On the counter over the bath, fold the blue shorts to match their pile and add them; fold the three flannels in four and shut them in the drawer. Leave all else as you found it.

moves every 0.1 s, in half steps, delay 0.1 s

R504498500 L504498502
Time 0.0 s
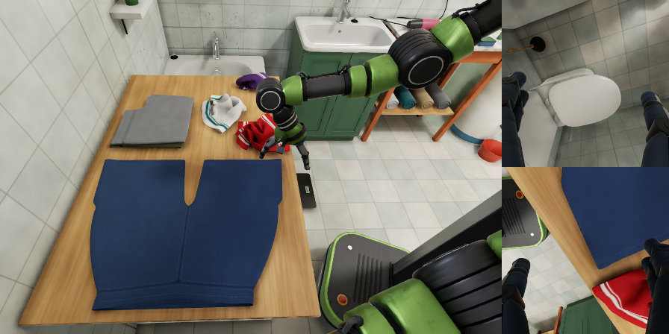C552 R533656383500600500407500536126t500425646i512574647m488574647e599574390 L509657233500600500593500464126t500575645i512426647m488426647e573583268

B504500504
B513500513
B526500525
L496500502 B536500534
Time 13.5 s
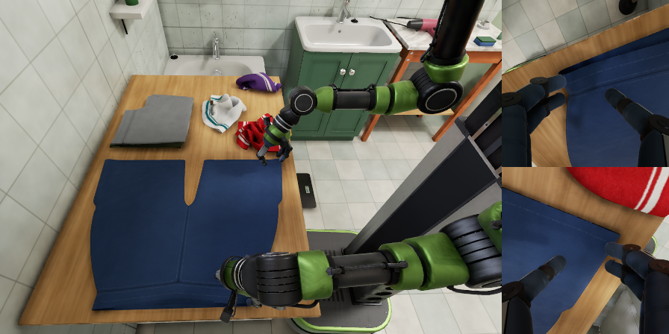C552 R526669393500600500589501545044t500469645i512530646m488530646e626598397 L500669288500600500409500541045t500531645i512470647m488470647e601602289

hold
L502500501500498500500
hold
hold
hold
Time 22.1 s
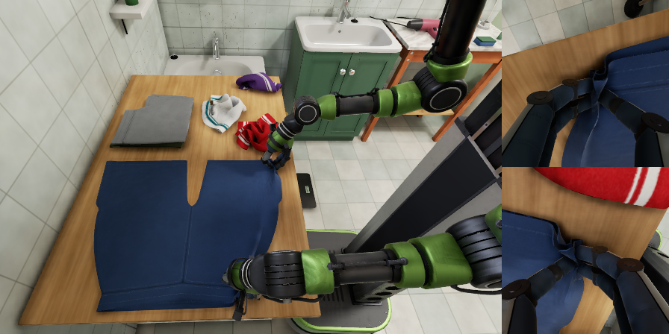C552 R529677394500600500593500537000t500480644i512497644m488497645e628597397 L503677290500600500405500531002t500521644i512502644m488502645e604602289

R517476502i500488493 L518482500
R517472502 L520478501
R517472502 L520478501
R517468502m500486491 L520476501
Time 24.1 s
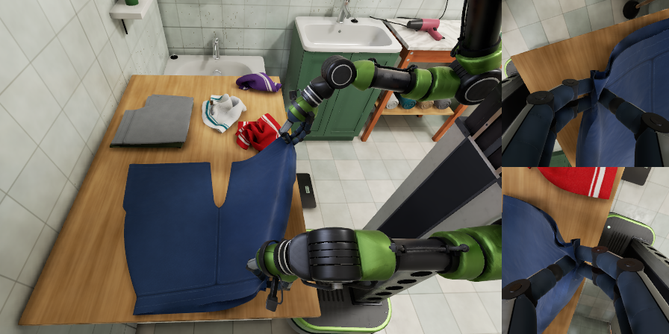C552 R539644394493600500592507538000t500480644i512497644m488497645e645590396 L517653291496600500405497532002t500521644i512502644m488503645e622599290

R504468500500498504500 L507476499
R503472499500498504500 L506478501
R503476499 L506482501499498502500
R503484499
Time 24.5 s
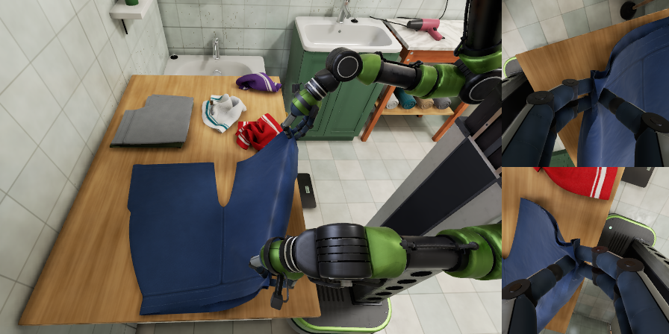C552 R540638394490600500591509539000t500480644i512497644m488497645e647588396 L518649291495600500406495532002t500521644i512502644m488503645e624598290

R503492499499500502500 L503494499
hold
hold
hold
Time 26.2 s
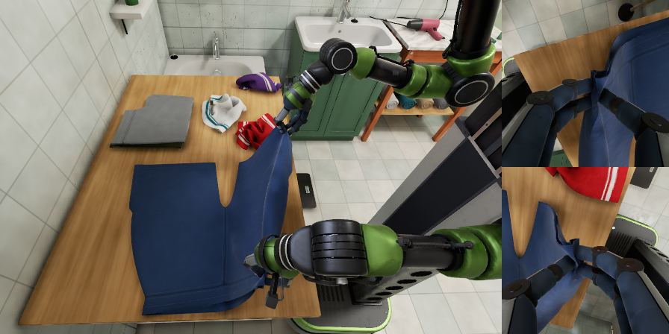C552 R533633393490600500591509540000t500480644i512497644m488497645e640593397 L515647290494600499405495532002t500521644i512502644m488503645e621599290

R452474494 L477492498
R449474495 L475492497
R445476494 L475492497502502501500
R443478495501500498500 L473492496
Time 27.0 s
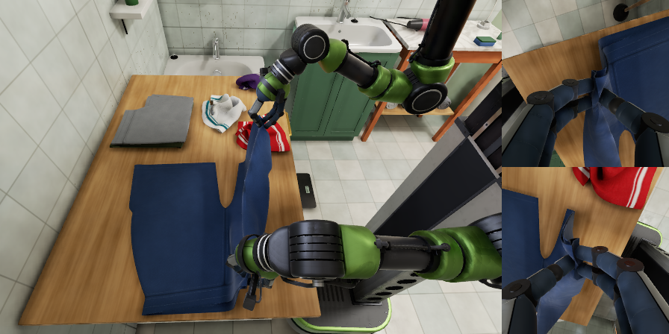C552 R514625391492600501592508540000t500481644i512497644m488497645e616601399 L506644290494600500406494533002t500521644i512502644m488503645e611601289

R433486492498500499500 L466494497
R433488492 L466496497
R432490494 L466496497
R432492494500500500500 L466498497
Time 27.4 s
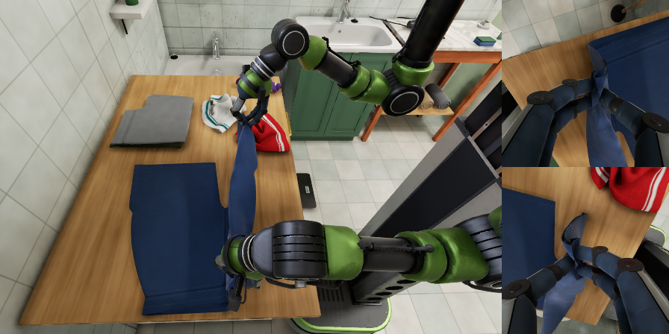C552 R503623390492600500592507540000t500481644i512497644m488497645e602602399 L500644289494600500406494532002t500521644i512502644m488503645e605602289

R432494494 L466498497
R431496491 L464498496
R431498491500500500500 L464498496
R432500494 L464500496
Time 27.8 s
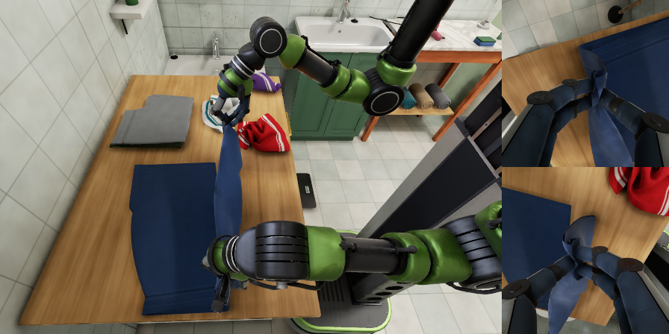C552 R490622389493600500592507540000t500481644i512497644m488497645e590602398 L493644289494600500406494533002t500521644i512502644m488503645e599603288

R434506495 L466504497500500500500
R434510495500500500500 L465506499
R436516494 L467510500501500498500
R436518494 L466512497
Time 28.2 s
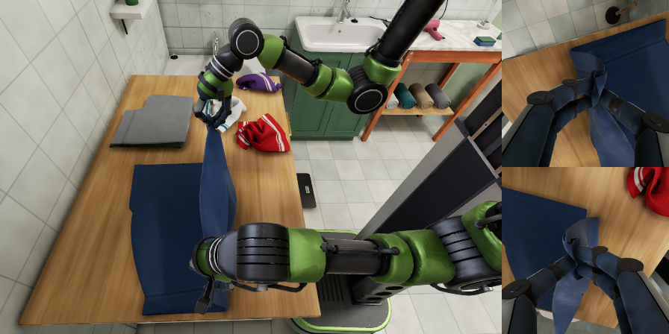C552 R478623388493600500592506540000t500481644i512497644m488497645e578601398 L487645288494600500406495532002t500521644i512502645m488503645e592603288

R441524494500500500500 L468514498499500497500
R441526494 L469514496t500480492
R445528494 L470516499499500497500
R447528495 L472516498
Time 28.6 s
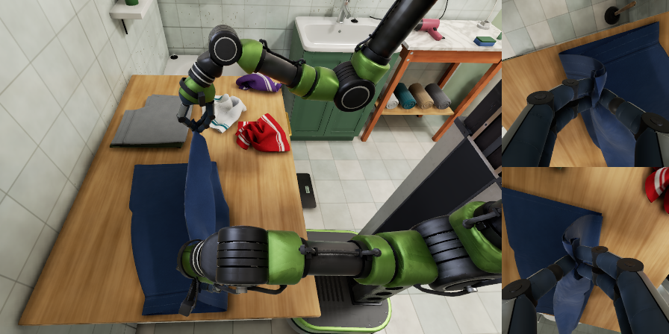C552 R467627387494600500592505540000t500481644i512497644m488497645e569598397 L481647288496600500406496533002t500521644i512502645m488503645e586602288

R451528496500500500500 L474518499501500498500
R453528497 L474518499
R457528497 L477516498501498498500
R460528496 L477514498
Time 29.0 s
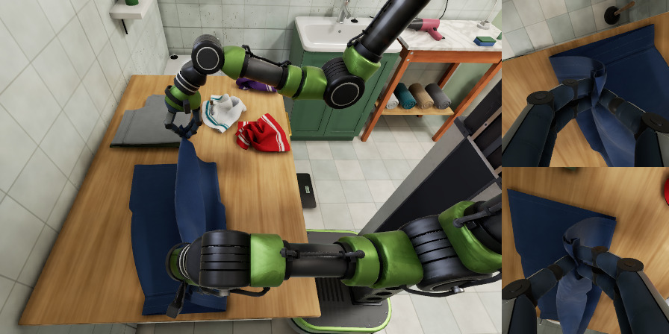C552 R458632386495600500592505540000t500481644i512497644m488497645e562596397 L476651288497600500405497533002t500521644i512502645m488503645e580601287

R464526496 L481514498499500497500
R468524498 L482514500
R472522498 L485512499
R477518498 L487510500500500500500
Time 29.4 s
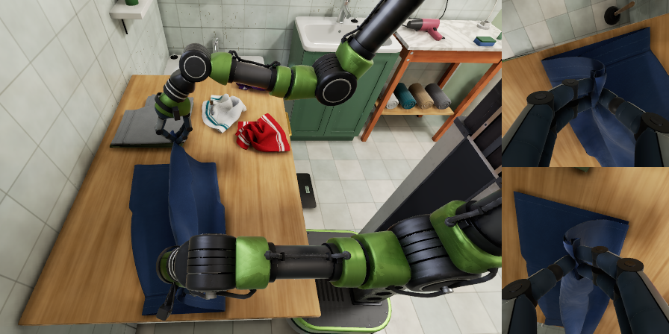C552 R451637386495600500592505540000t500481644i512497644m488497645e556593397 L472653287499600500405499532002t500521644i512502645m488503645e576601287

R485510499
R494504499
hold
hold
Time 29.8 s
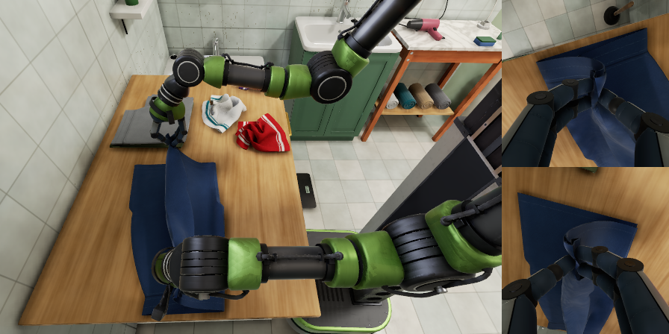C552 R447640386495600500592505540000t500481644i512497644m488497645e553591397 L470655287499600500405499532002t500521644i512502645m488503645e574600287

hold
hold
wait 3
L504498500
L504496500
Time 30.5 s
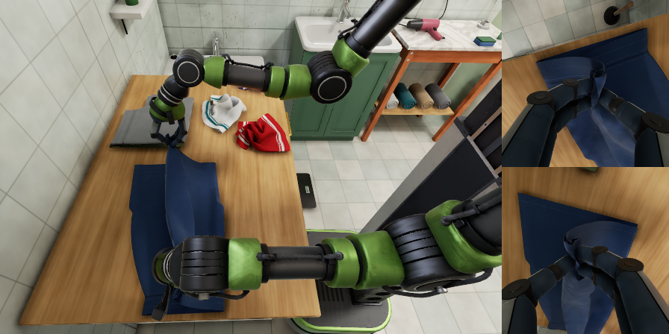C552 R447640385495600500592505540000t500481644i512497644m488497645e553592397 L470655287499600500405499532002t500521644i512502645m488503645e574600287

Re494504499 Le496506500
Re494510499 Le494512499
R502496501e491516500 Le494520499
Re491520500 Le494524499
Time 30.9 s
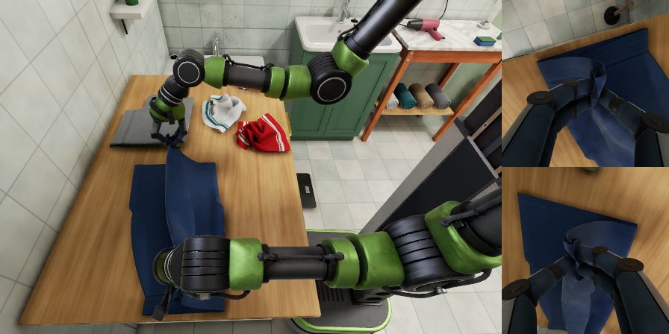C552 R448640385495600500592505540000t500481644i512497644m488497645e553592397 L470655287499600500405499532002t500521644i512502645m488503645e574601287

Re491524500 Le492528498
Re491528500 Le491530500
Re489532499 Le491534500
Re487534498 Le489538499
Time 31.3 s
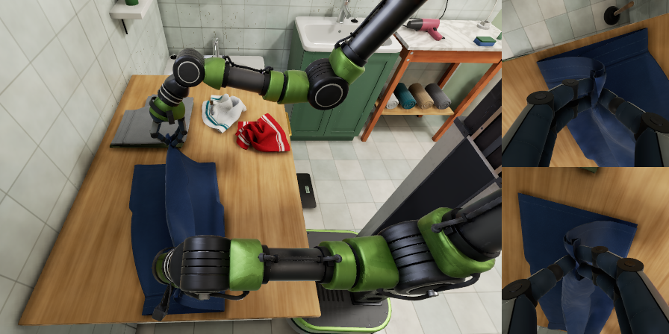C552 R447640386494600500592505540000t500481644i512497644m488497645e553597397 L470655287499600500405499532002t500521644i512502645m488503645e574606287

R502498501501500498500e487538500 Le489542499
Re485540499 Le487544498
Re485542499 Le485546499
Re485544499 Le483548498
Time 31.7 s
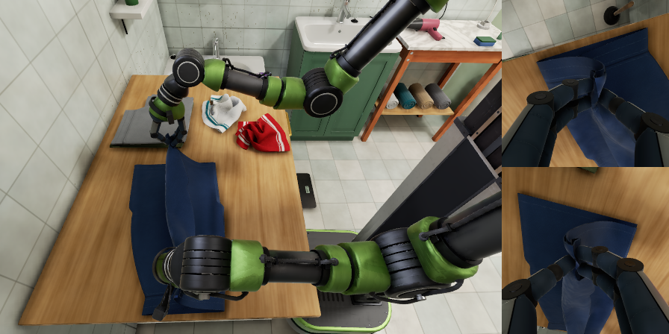C552 R447640386495600500592504540000t500481644i512497644m488497645e551603396 L470655287499600500405499532002t500521644i512502645m488503645e573613287

Re485544499 Le483548498
Re483544498 Le480548499
Re483542498 L502496501e479548499
Re482542500 Le479548499
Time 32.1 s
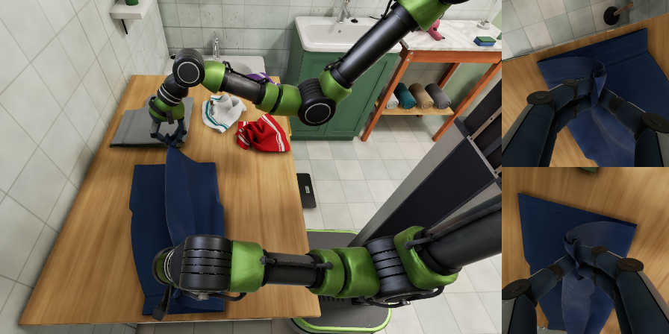C552 R447640386495600500592504540000t500481644i512497644m488497645e549611396 L470655287499600500405499532002t500521644i512502645m488503645e571621287

Re480542499 Le479546499
Re480540499 Le477546498
Re480540499 Le475546497
Re479540499 Le474546499
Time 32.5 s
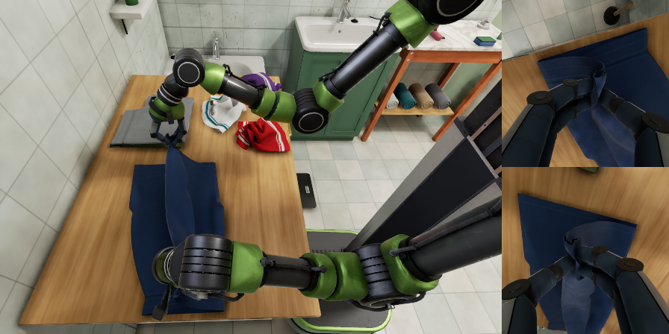C552 R447640386495600500592504540000t500481644i512497644m488497645e546618396 L470655287499600500405499532002t500521644i512502645m488503645e568630287

Re479540499 Le472546498
Re479538499 Le472544498
Re479536499 Le472542498
Re479534499 Le472540498
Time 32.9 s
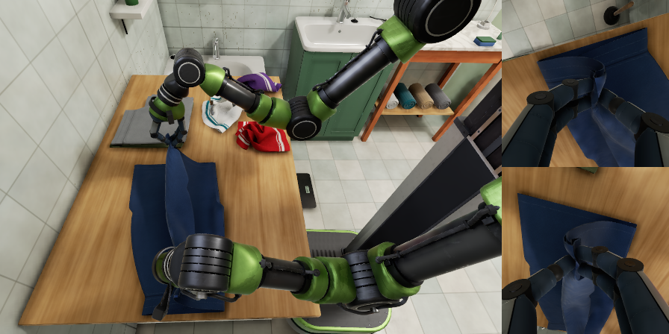C552 R447640386495600500592504540000t500481644i512497644m488497645e543625396 L470655287499600500405499532002t500521644i512502645m488503645e564638286

Re479534499 Le470540497
Re479532499 L503500499e472536498
R503498499e480526499 Le474532499
Re485522499 Le479524499
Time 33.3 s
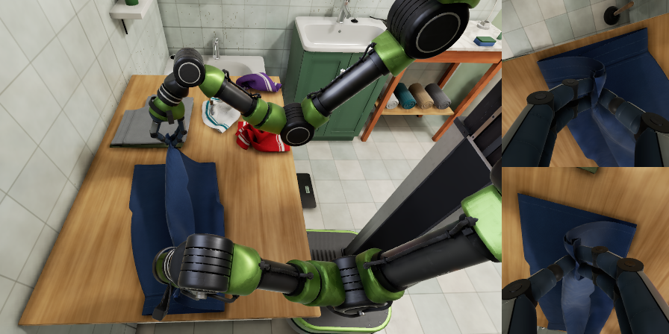C552 R447640386495600500592504540000t500481644i512497644m488497645e539631396 L470655287499600500405499532002t500521644i512502645m488503645e560645286

Re487516500 Le481520498
R502500501
Re491510500 L502500501e487512500
Le489508499
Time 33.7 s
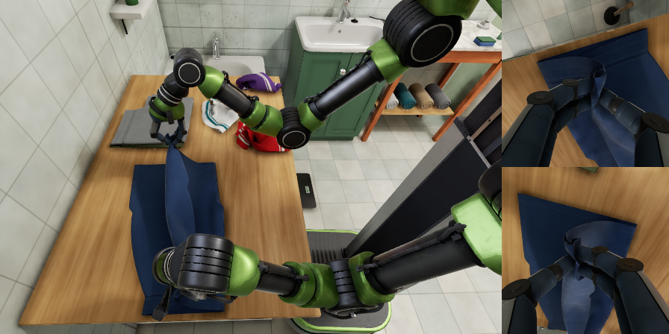C552 R447640385495600500592504540000t500481644i512497644m488497645e537635396 L470655287499600500405499532002t500521644i512502645m488503645e558649286

hold
hold
hold
hold
R496506500 L500502500
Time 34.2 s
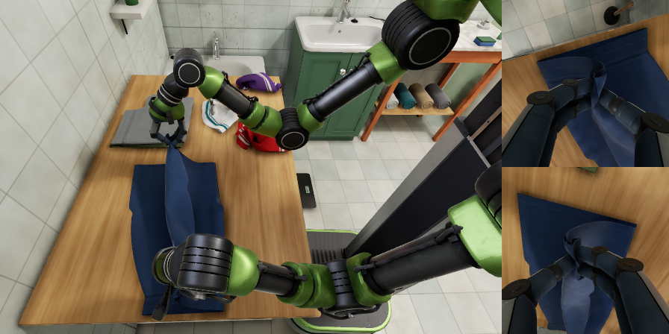C552 R447640386495600500592504540000t500481644i512497644m488497645e536636396 L470655287499600500405499532002t500521644i512502645m488503645e557650286

R489512499 L496506500501500498500
R481522498500498500500 L492512498
R475528497 L487516498
R469536496 L486518498499502497500
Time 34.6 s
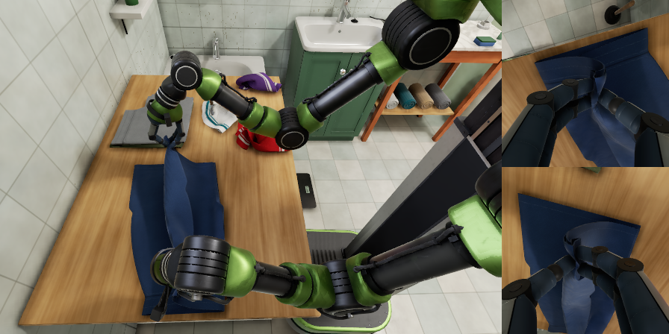C552 R445643385496600500592504540000t500481644i512497644m488497645e536635396 L469656287500600501405500532002t500521644i512502645m488503645e556650286

R464540496500498500500 L483520498
R460546496499498497500 L481522498
R457548497 L479526499
R453552497 L477526498501502498500
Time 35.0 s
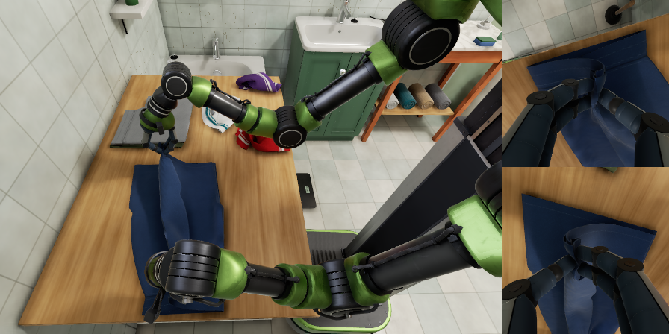C552 R438650385497600500591503541000t500481644i512497644m488497645e534634395 L466660287502600500406501533002t500521644i512502645m488503645e555649286

R453552497500498500500 L477528498
R453554497 L477528498499502497500
R453550495500498500500 L479528499499500497500
R456548494 L479524499
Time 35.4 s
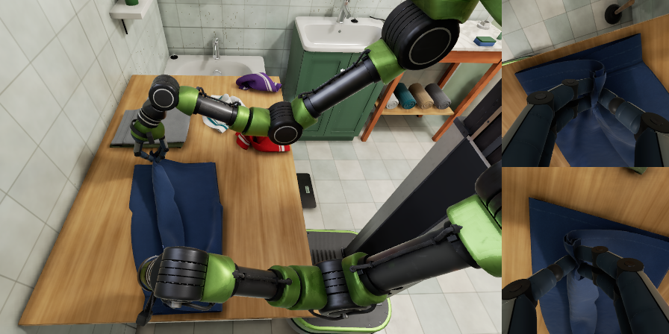C552 R430659384498600500591502542000t500481644i512497644m488497645e530630395 L461665287503600500406503534002t500521644i512502645m488503645e553649285

R458544495501498498500 L481522498501502498500
R464542496 L483520498
R468534498 L486520498
R474528499 L487516498500500500500
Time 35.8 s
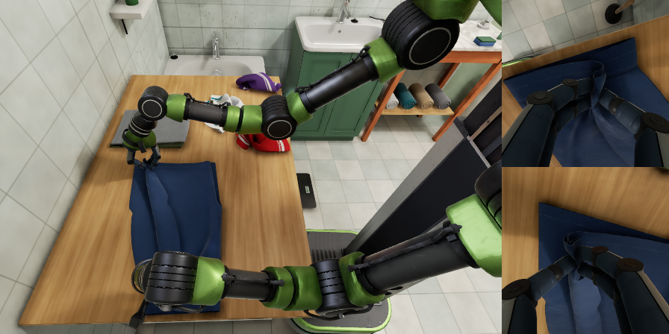C552 R422667383500600500590500543000t500481644i512497644m488497645e525624395 L458669286505600500406504535002t500521644i512502645m488503645e551647285

R480520499 L492510498
R489512499 L496504500
L500502500500500500500
hold
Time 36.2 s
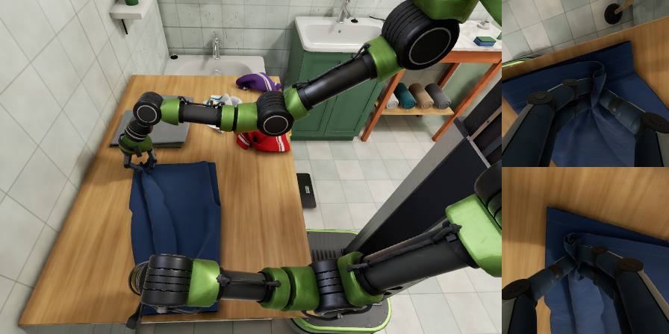C552 R419671383499600500590500543000t500481644i512497644m488497645e522620395 L456671286505600500406505535002t500521644i512502645m488503645e550647285

L502498501
R504498502498498499500
hold
hold
hold
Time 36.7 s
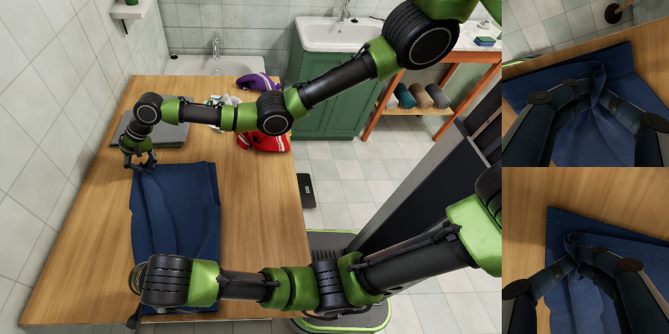C552 R419671383500600500590500544000t500481644i512497644m488497645e522620395 L456671286505600500406505535002t500521644i512502645m488503645e550647285

R504498500 L504498500
R509498500 L506500501
R513500502 L508500502
R515500501 L508500502
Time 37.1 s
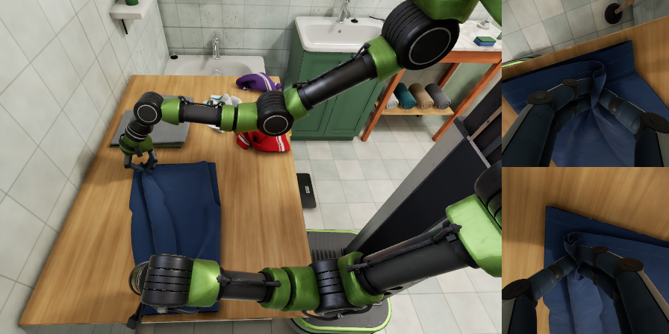C552 R420671383500600500590500544000t500481644i512497644m488497645e522621395 L456672286505600500406505535002t500521644i512502645m488503645e550647285

R514502502 L508500502
R513500502
R509500500 L506500501
hold
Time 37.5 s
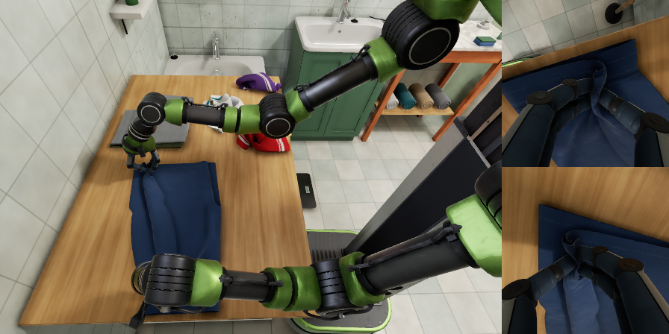C552 R421672383500600500590500544000t500481644i512497644m488497645e524623395 L457672286505600500406505535002t500521644i512502645m488503645e551648285

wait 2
Ri500488494m500486492 Lm500514492
Rt500510496i500500498m500499497 Lt500489496i500501498m500502497
Rt500494501i500523503m500517501 Lt500505500i500478502m500479502
Rt500482502i500537503m500538502 Lt500517502i500463502m500465502
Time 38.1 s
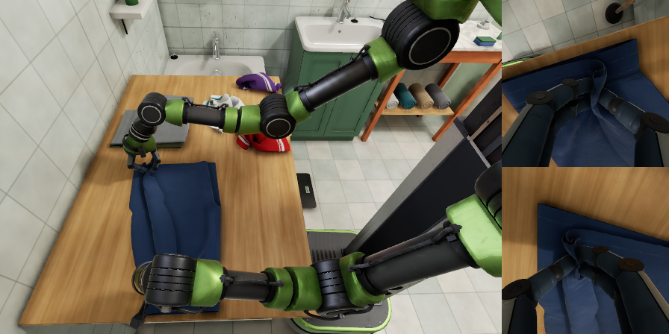C552 R422672383500600500590500544000t500482643i512499644m488499645e524623395 L458672286505600500406505535003t500520644i512500645m488501645e551648285

Rt500478503i500535502m500537502 Lt500521502i500465501m500467501
Rt500485501i500523500m500525500 Lt500515501i500477500m500478500
Rm500512499 Lt500506500m500487499
Lt500501500i500497500
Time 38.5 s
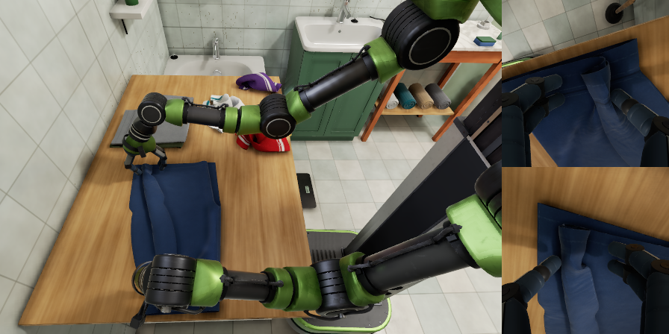C552 R422672383500600500590500544056t500462646i512535647m488535647e524623395 L458672286505600500406505535056t500539645i512464647m488467647e551648285

Ri500501500m500502500 Lm500497500
hold
hold
R508496497500502504500 L502496510499500502500
R517494493501504507500 L502494519499498506500
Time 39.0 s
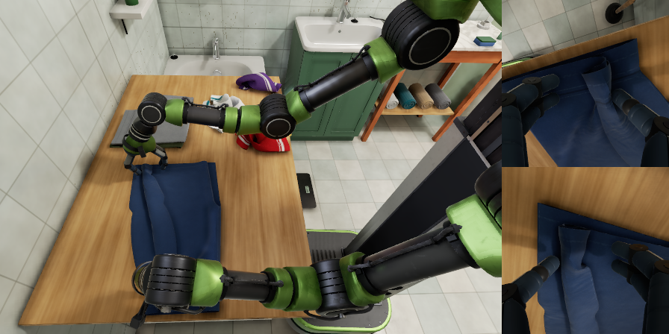C552 R422672383500600500590500544060t500461645i512538647m488538647e524623395 L458672286505600500406505535060t500539645i512462647m488462647e551648285

R523494489500504509500 L502494528499498511500
R527492486499504511500 L503492530498496513500
R525494485499504511500 L503492530498498513500
R524494483499504511500 L501494529499496511500
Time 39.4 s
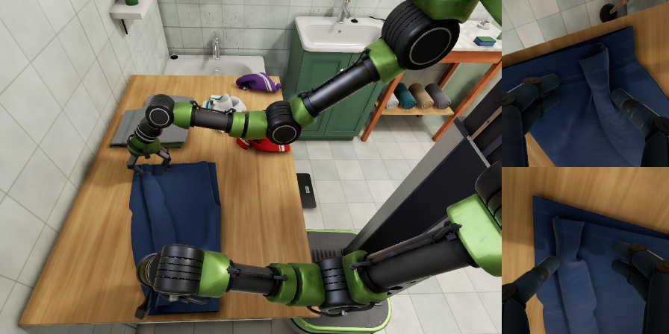C552 R425671381494600500591505541060t500461645i512538647m488538647e529629394 L457671291499600500406500533060t500539645i512462647m488462647e554649287

R522496482499504511500 L500496531501496512500
R524496483499504511500 L500496531501496512500
R524498483499504511500 L500496531501498512500
R523496480498502513500 L503496530499498511500
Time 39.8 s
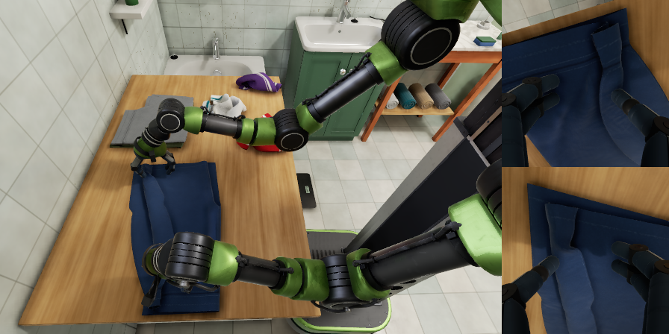C552 R428670378488599500591512539060t500461645i512538647m488538647e535635393 L457670296493600500405493531060t500539645i512462647m488462647e557650289

R519496478500502513500 L500496531499498511500
R518496477499502511500 L501496529499496511500
R516498476499504511500 L500498529500496509500
R514498476499504511500 L500500527500498509500
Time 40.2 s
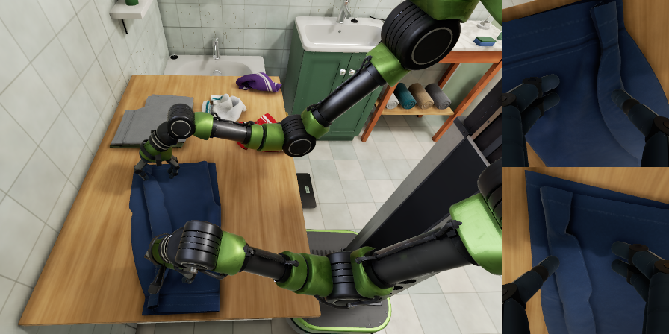C552 R431670374481598500591518538060t500461645i512538647m488538647e541639392 L457670301487599499405487530060t500539645i512462647m488462647e560652290

R510500474499504511500 L500500527501498507500
R507500472499502511500 L500500527499498506500
R506502469498502508500 L499504526499498506500
R507506468498502508500 L496508527500498504500
